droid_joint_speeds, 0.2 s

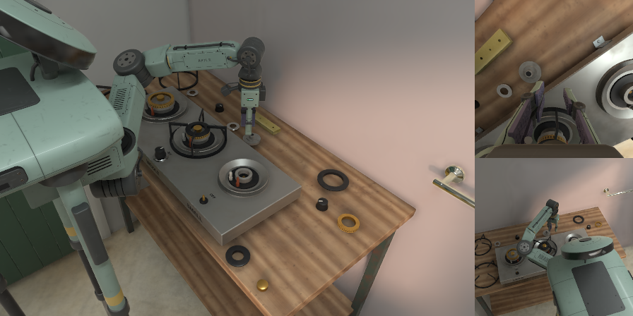R joints -59 106 73 106 -111 -102 -14, 674 19 124, -1 0 -100, -61 -79 1, 35. Torso joints 609. Base. Camera 25 -737 840, 47 59 -65, 79 -62 1

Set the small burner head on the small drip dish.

[0.05, -0.10, 0.28, -0.48, 0.27, 0.11, 0.11, 0.71, -0.001, 0.000, 0.000, 0.00]
